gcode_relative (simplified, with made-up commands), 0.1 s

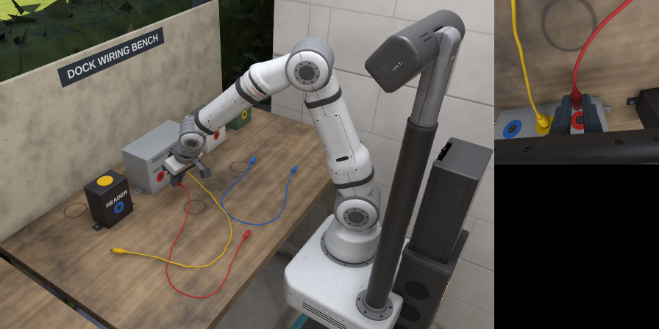R 574 157 949, 41 -1 -91, 5 100 1, 13. Camera -219 873 1761, 48 -65 -58, -81 -59 -1

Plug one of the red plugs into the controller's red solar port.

G91 G1 X8.8 Y-0.7 Z-1.7 A0.0 B0.2 C0.8 S0.3
